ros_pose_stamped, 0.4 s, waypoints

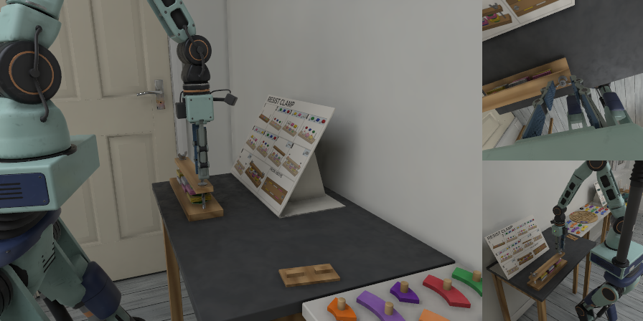R 338 179 128, 0 -1 -100, 17 -99 1, 39. Base. Camera 355 -714 386, 9 96 -26, 99 -10 -3
pose: {position: {x: 0.3384, y: 0.1786, z: 0.1281}, orientation: {x: 0.996, y: 0.086, z: 0.002, w: 0.005}}
gripper: {position: 0.0387}
base: {forward: 0.0000, left: 0.0000, turn_left: 0.000}

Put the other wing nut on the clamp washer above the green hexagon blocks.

pose: {position: {x: 0.3384, y: 0.1786, z: 0.1221}, orientation: {x: 0.996, y: 0.086, z: 0.002, w: 0.005}}
gripper: {position: 0.0310}
base: {forward: 0.0002, left: -0.0005, turn_left: 0.000}
